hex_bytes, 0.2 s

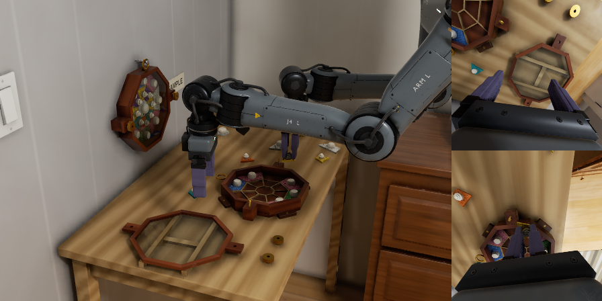R 179 635 1373, 1 100 0, 96 -1 -29, 15. L -50 580 1102, 0 100 0, -15 0 -99, 94. Base. Camera 719, 0 42 91, 100 0 0

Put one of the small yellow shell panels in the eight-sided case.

5F5645809800804858FF0800800800800800800000800800800
